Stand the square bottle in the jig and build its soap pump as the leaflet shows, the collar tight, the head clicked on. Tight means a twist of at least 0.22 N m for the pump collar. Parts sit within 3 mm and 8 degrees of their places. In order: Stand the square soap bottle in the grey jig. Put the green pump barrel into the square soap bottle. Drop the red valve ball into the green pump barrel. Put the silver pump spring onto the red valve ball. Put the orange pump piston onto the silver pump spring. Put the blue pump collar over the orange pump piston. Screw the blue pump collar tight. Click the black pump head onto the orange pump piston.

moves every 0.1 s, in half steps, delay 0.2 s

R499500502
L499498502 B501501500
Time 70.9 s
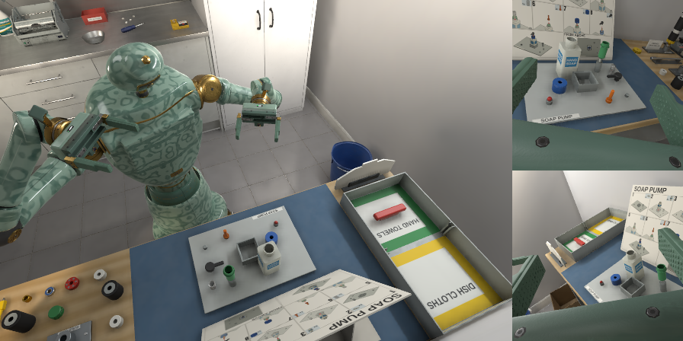C550 R424604357597511477476507403110e333647333 L497644405490514402401496510110e513687510

L499498502 B503503500
R500498500 B507506500
B510508500
B514511500
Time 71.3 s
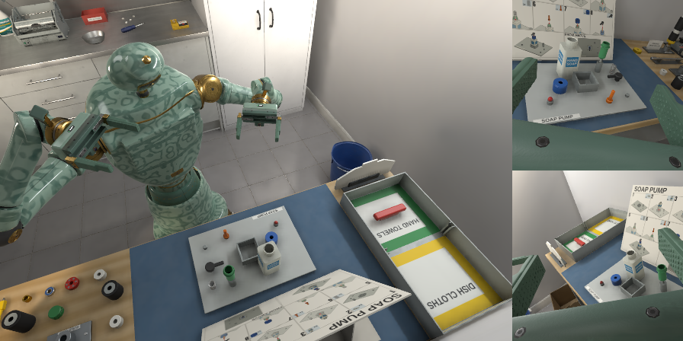C550 R425604357597511477476507403110e335647333 L498644404490514402401496509110e514686510

B517514500
B519516500
B521518500
B523520500
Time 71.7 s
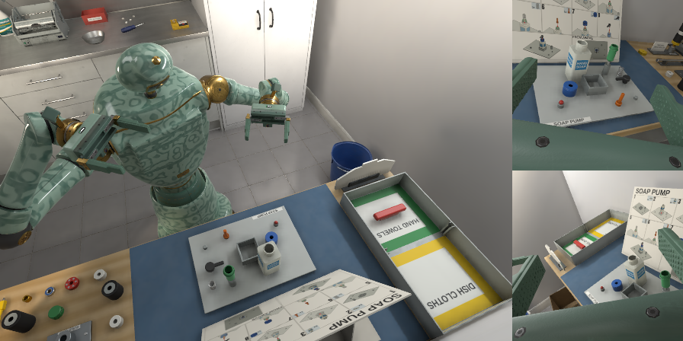C550 R434604355597511477476507403110e343647331 L507644403490514402401496509110e523686508

B525521500
B527522500
B527523500
B527523499
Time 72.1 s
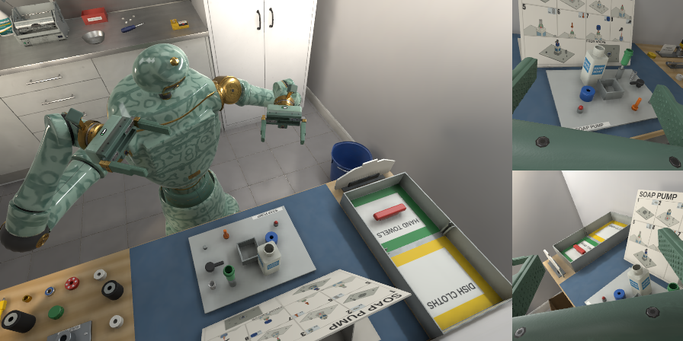C550 R447604352597511477476507403110e357647329 L520644400490514402401496509110e536686505

B527523499
B527522500
B526521500
B524520500
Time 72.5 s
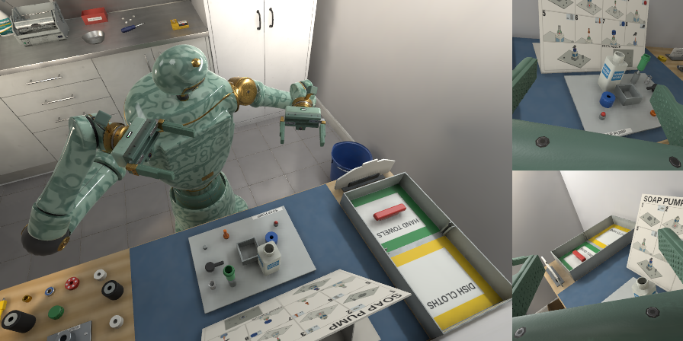C550 R462604350597511477476507403110e371647326 L535644397490514402401496510110e551686503

B522519500
B520517500
B517514500
B514512500
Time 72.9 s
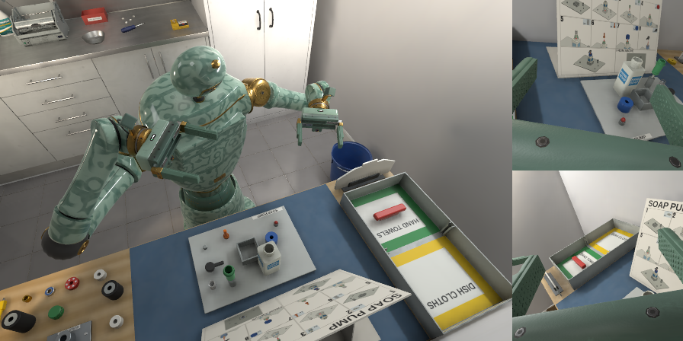C550 R476604347597511477476507403110e383647324 L548644395490514402401496510110e563686500

B511509500
B507506500
B504504500
hold
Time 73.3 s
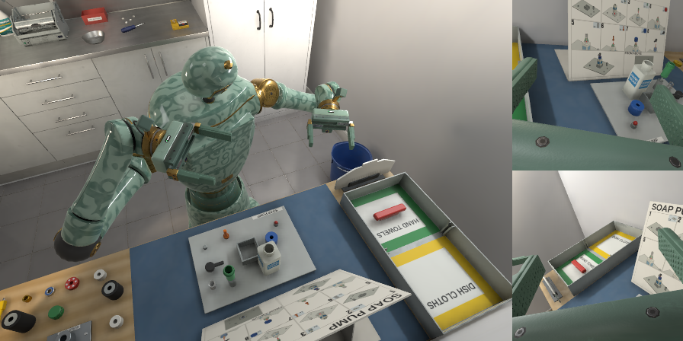C550 R481604346597511477476507403110e390647323 L553644394490514402401496510110e569686499

hold
hold
hold
hold
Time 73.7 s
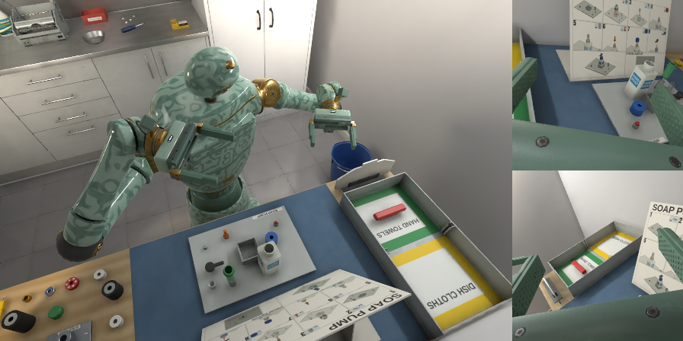C550 R481604346597511477476507403110e390647323 L554644394490514402401496510110e570686499

hold
R498492503 L499492502
R498484503e496486505 L498482503e498480506
R498472503e491476508 L498472503e495468511
R495462506498500499500e489468512 L496464505498500499500e492458511
R496458505e491462513 L496458502e494454508
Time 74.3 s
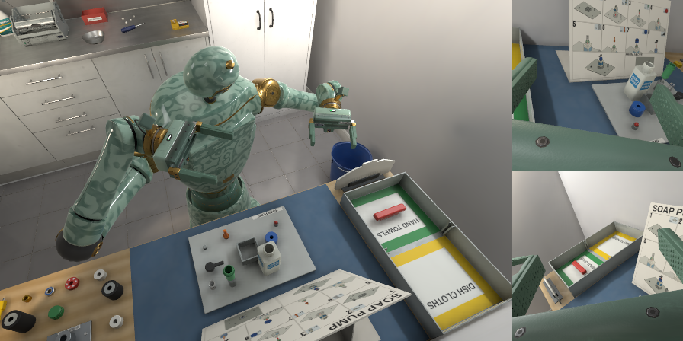C550 R481600346597511477476507403110e390644323 L553641394490514402401496510110e570683500

R499450502e493454512 L499450502e496446505
R499444502e496450512 L499444502e500442503
R499450502e497456510 L499450502e498448503
R499456502e495462511 L500456500e495454504
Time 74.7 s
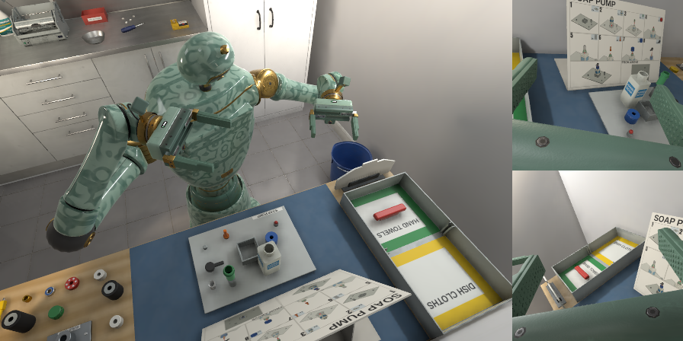C550 R480591347597511477476506403110e388635326 L553632395490514401401496510110e569672501

R500458500e492462511 L500458500e494454505
R499456502e495460511 L499458502e494454505
R499458502e495462511 L499460502e494456505
R500456500e495462511 L500458500e493456502
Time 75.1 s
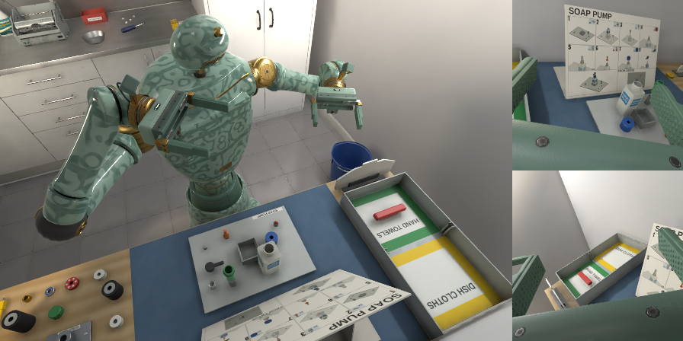C550 R480582347597511477476506403110e387626328 L553622395490514401401496510110e568662502

R498456499e495460511 L500456500e493454502
R499452502e495456511 L500452500e495450504
R499456502e493458510 L499456502e495454504
R500460500e493462510 L499460502e495458504
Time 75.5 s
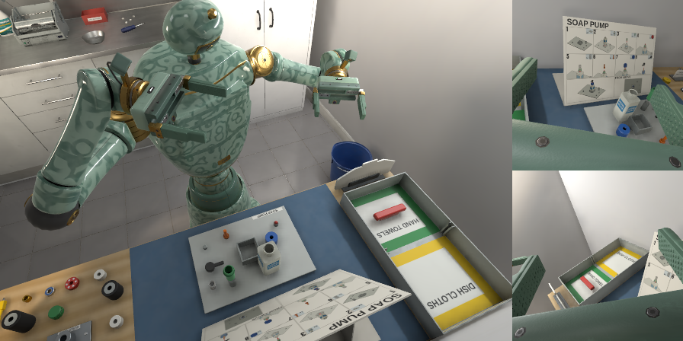C550 R480573347597511477476506403110e386617330 L553613394490514401401496510110e567652503

R501462498e494464508 L500462500e495460504
R500460500e497462508 L500460500e496456502
R499460502e497464508 L500460500e496458502
R499464502e497466508 L500462500e493460502
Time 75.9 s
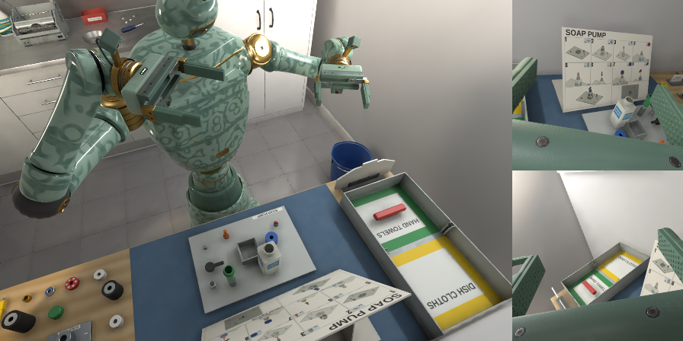C550 R480564347597511477476506403110e385609332 L553605394490514401401496510110e566643503

R500460500e497462508 L500460500e493456502
R500456500e497458508 L500458500e495454504
R500456500e497458508 L499458502e496454502
R500460500e497460508 L500460500e496456502
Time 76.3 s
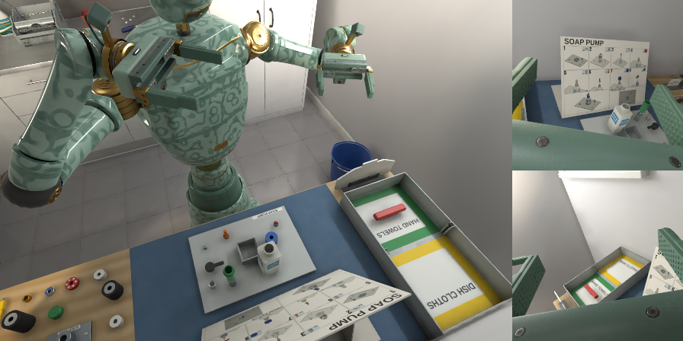C550 R480556347597511476476506403110e385601334 L553596394490513401401496510110e564634504

R501460498e498462506 L500460500e496456502
R501460498e498460506 L500460500e496454502
R500464500e495464506 L500464500e496456505
R500472500e494470505 L500472500503500500500e495462506
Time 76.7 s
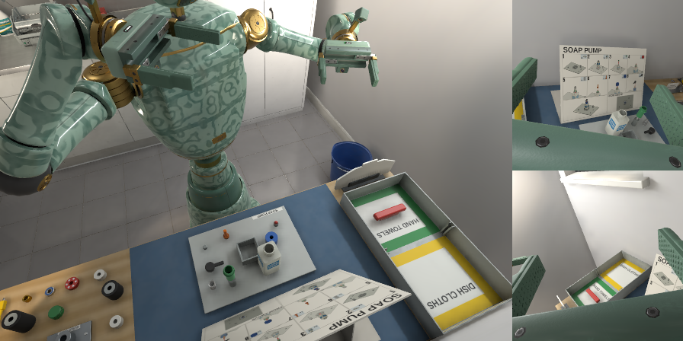C550 R481547347597511477476506403110e384593335 L553588394490513401401496510110e564625504

R500482500e495480504 L500484500e495474506
Le496488505
R498500499502500501500
hold
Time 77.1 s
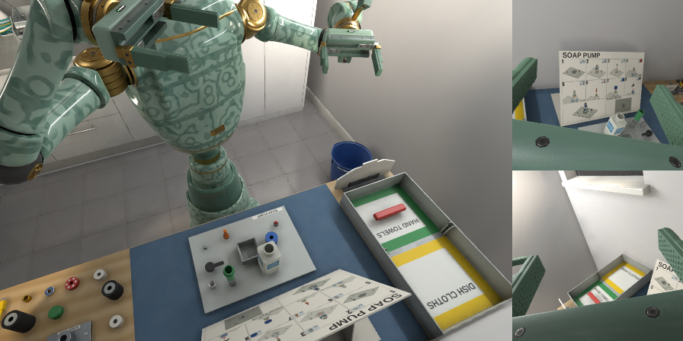C550 R481542346597511476476506403110e383588336 L553583394490515402401496510110e563619505

R500496500
hold
hold
R502500504498498499500
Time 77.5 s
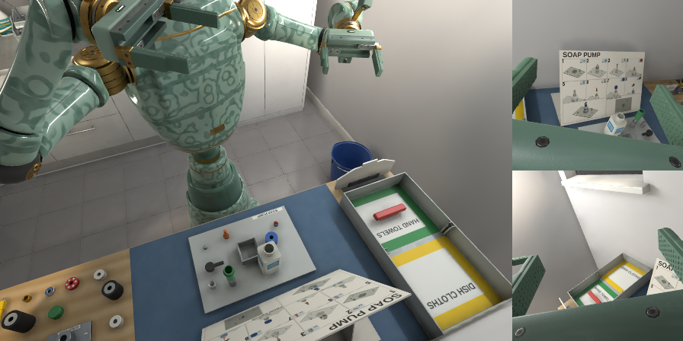C550 R481542346597511477476507403110e383588336 L553583394490515402401496510110e563619505

R506502509498494499500
R514506518497488500500
R521510528496480499500
R529512539495472496500e511516498
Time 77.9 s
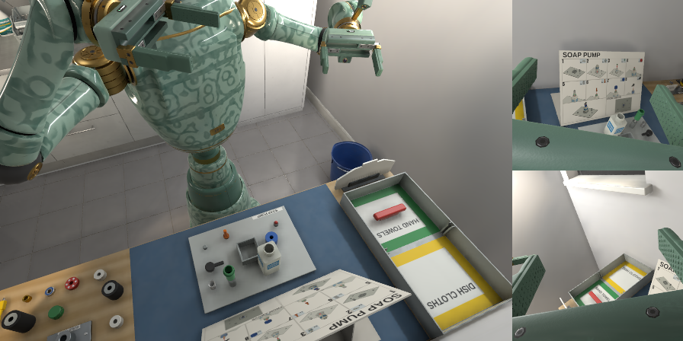C550 R482543347597511479479506403110e384589336 L553583394490515402401496510110e563619505

R534512548495466494500e514520498
R534510555495462489500e521526498
R534508562498460486500e524532498
R530502564501458478500e527538500
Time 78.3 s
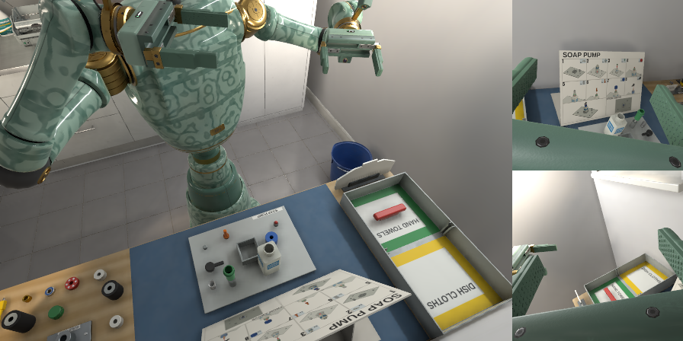C550 R488546356600508500499503400110e388594335 L553583394490515402401496510110e563619505

R525494561506456472500e530546503
R519486551512460464500e531552505
R514476538519466457500e533556509
R510472517527474453500e533560512
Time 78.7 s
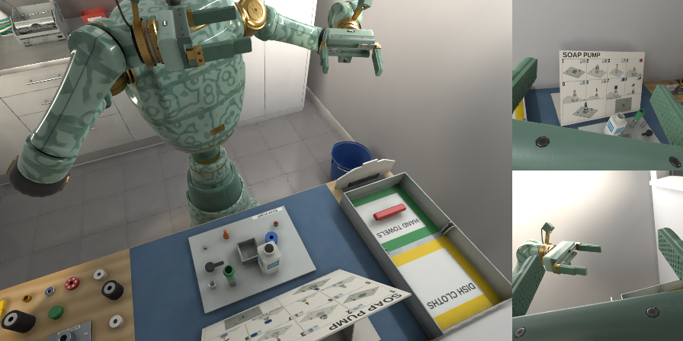C550 R495546368595491530530502405110e394602336 L553583394490515402401496510110e563619505

R509470492536486452500e533564516
R511476461544498453500e532568521
R515490429554512457500e533570526
R522516399560526465500e528574533
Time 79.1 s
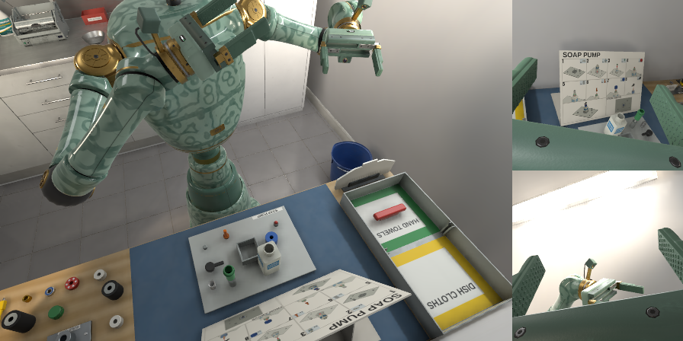C550 R497540370580454537545508411110e401615339 L553583394490515402401496510110e563619505

R526548380564536477500e524574538
R536590363568546495500e522574544
R541630366568552513500e520572547
R543672378567554530500e518568553
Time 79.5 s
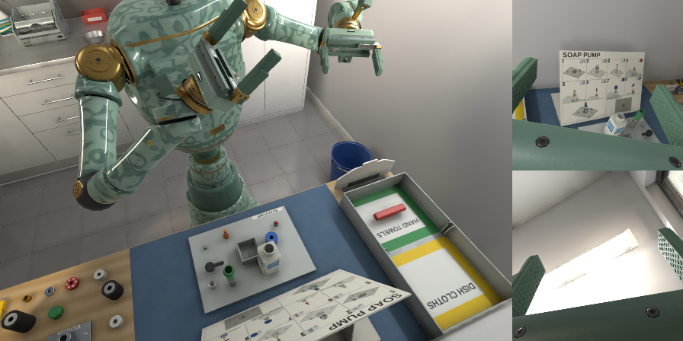C550 R502546348571430496532537413110e406630347 L553583394490515402401496510110e563619505

R539708402563550546500e514566555
R530732433558544560500e512562558
R520742465552536571500e512556558
R508718486539530576500e516540549
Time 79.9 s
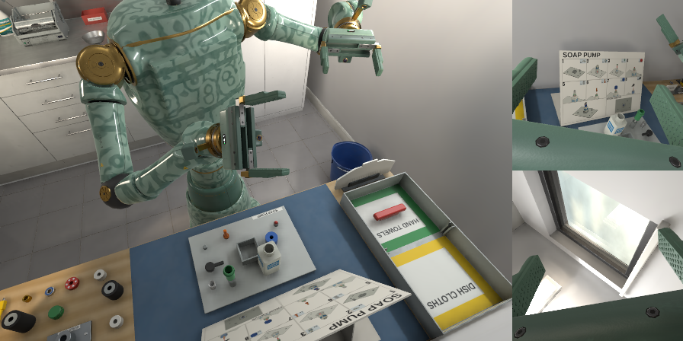C550 R510584325572462443488575435110e409644358 L553583394490515402401496510110e563619505

R495684496525526578500
R485650504514520575500
R478630513511512573500
R475612521509506569500
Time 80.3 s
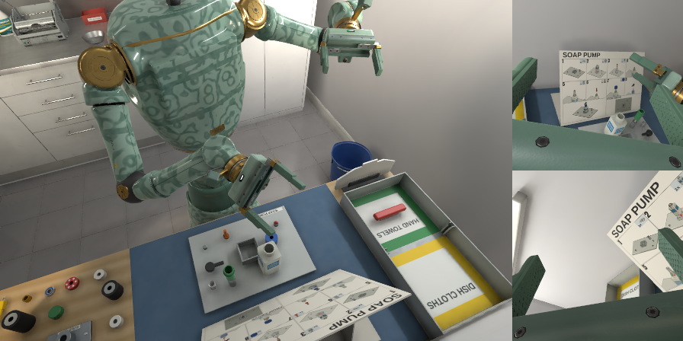C550 R511627322563516424437567462110e412651366 L553583394490515402401496510110e563619505

R472600524509502566500
R471584526506500559500
R472566524504498552500e513504512
R476554522502496544500
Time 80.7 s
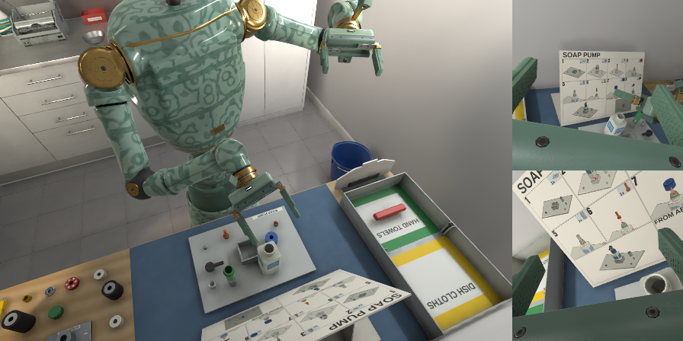C550 R506651326545547424411532467110e415653371 L553583394490515402401496510110e563619505

R480540517504494535500
R484528515504496525500
R490516510503498517500
R495508506
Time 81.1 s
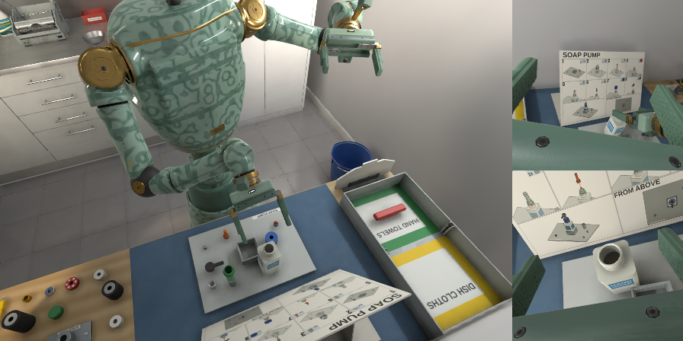C550 R501661331531561427407505465110e417654372 L553583394490515402401496510110e563619505

hold
R497500500500500500500
hold
hold
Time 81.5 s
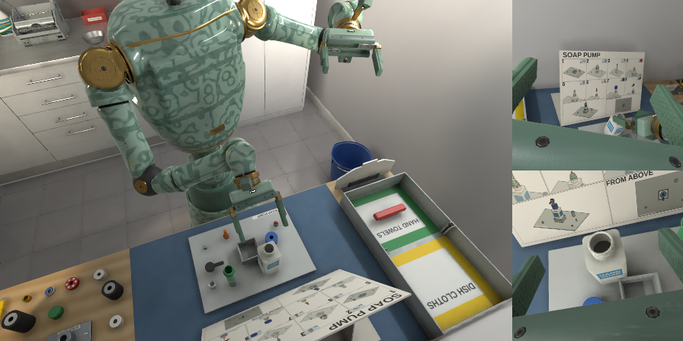C550 R500663332528563427407500464110e417654373 L553583394490515402401496510110e563619505

R503506492500498500466
R505516486
R507534483499496502500
R509546482499494502500
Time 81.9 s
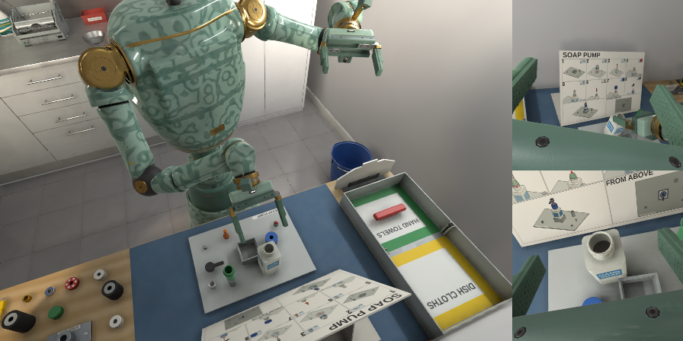C550 R501664331528563427407500463081e417653372 L553583394490515402401496510110e563619505

R509546482
R507540483
R507536483500498500500
R506536482
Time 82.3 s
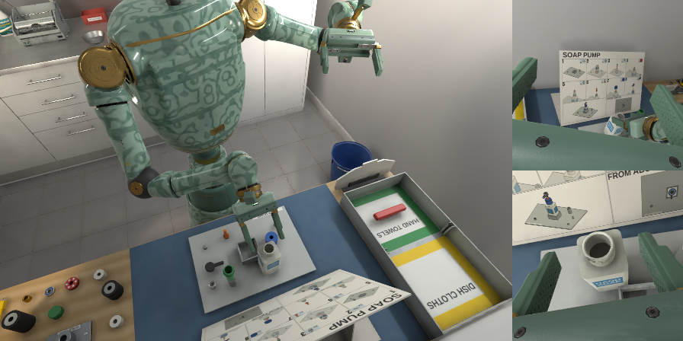C550 R503674326530563428408499461076e415652369 L553583394490515402401496510110e563619505

R505532484
R504528488
R503516492
hold
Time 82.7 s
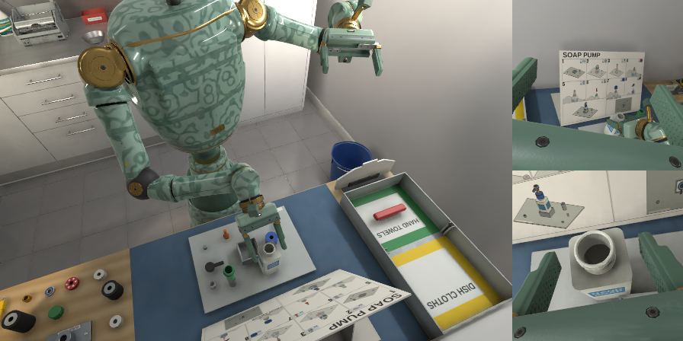C550 R504680323530563428408499460076e416651368 L553583394490515402401496510110e563619505

hold
hold
hold
R499500502500500500471
hold
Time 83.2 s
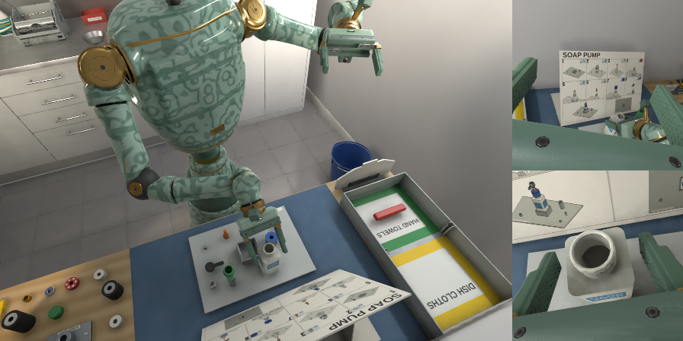C550 R504682322530563428408499460076e416651368 L553583394490515402401496510110e563619505

hold
hold
hold
R500498500500500500494
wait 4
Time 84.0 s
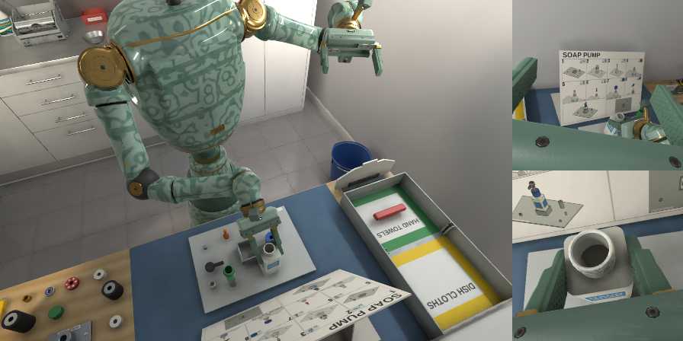C550 R504682323530563428408499460052e416651368 L553583394490515402401496510110e563619505

hold
R499498502
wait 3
R497478500
R493456502500502500500
R478442513501504498500
R461444526501506498500
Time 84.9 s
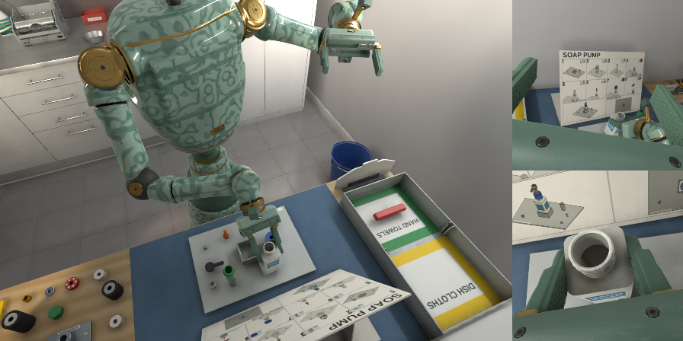C550 R504677323530563428408499461052e415651368 L554583394490515402401496510110e563619505

R442462539500508500500
R435482541500510500500
R448508534
R469520519500504500500
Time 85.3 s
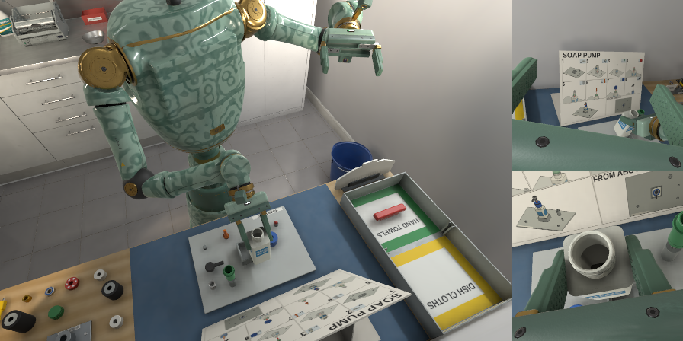C550 R492669331527563427406500465052e409655372 L553583394490515402401496510110e563619505

R486518509
hold
hold
hold
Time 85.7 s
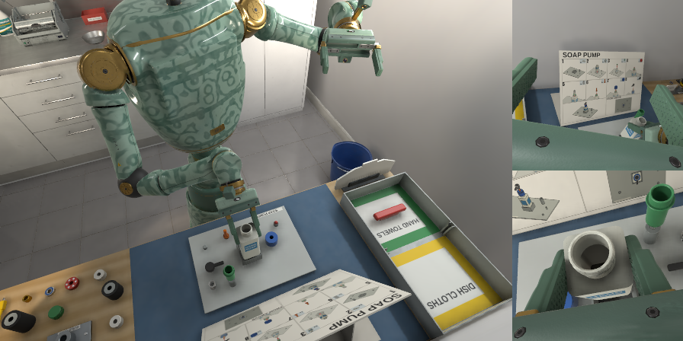C550 R489673332526562426406500466052e405657374 L553583394490515402401496510110e563619505

R499504502505500504500
R498508503511500505500
R498514503
R499518502
R497520500
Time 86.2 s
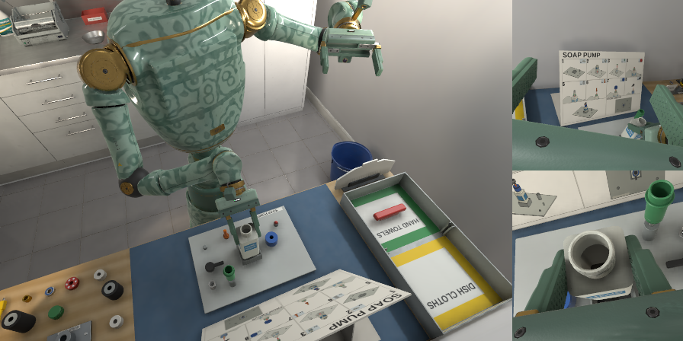C550 R489674333525567430406499466052e406657375 L553583394490515402401496510110e563619505

R499522502
R499526502
R500526500
R500520500
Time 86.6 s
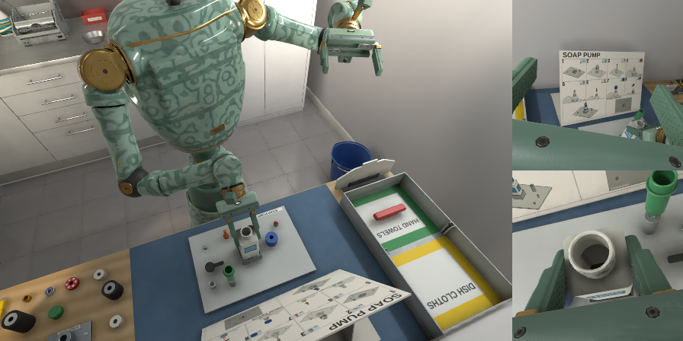C550 R489678333525566429406499467052e405657375 L553583394490515402401496510110e563619505

R499514502
R499506502
hold
hold
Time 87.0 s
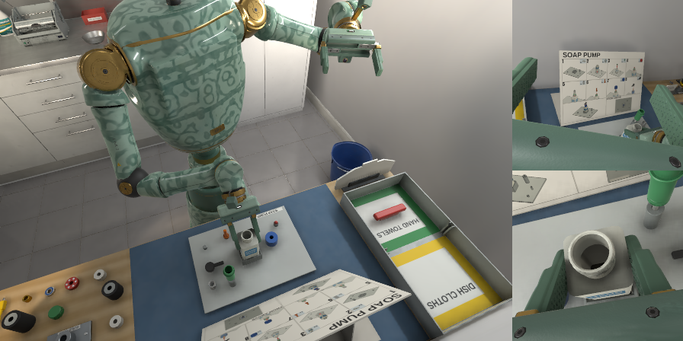C550 R489682333525566429406499466052e404657375 L553583394490515402401496510110e563619505

R500502500502500501517
hold
hold
hold
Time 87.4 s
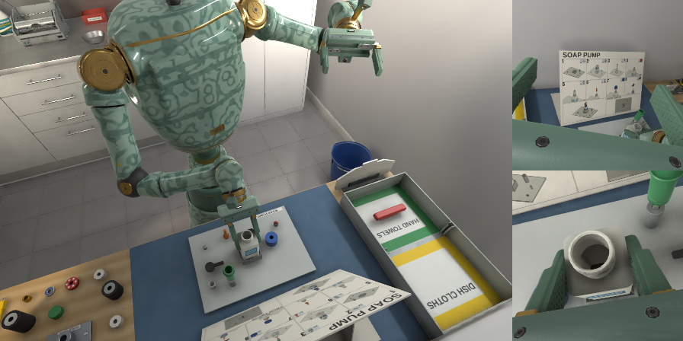C550 R489683333524567430406499466069e404657375 L553583394490515402401496510110e563619505

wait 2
R498476499498498499500
R498452499498494499500
R495428494498488499500
R491416486498482499500
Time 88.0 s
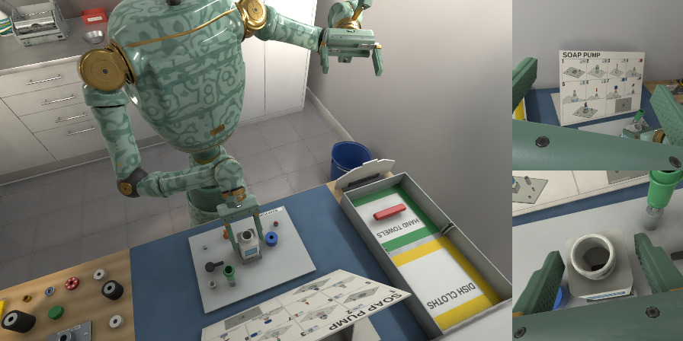C550 R489678333526566430406499465069e404657374 L553583394490515402401496510110e563619505

R482418474498480499500
R473432465498480499500
R466462455498482499500
R462492447500484500500
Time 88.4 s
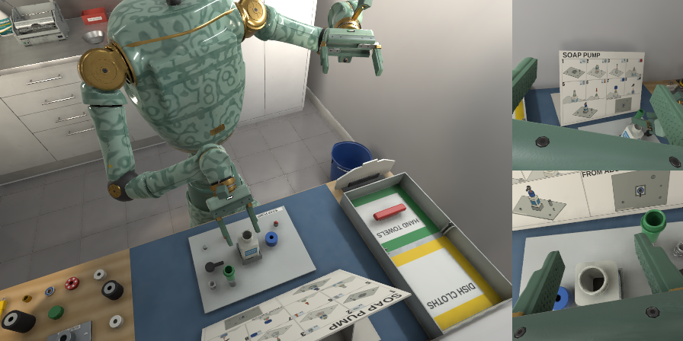C550 R485662328536565433412499452069e398652366 L553583394490515402401496510110e563619505

R460524446500484500500
R465544450500484497500
R473548463500486497500
R483538475498492499500
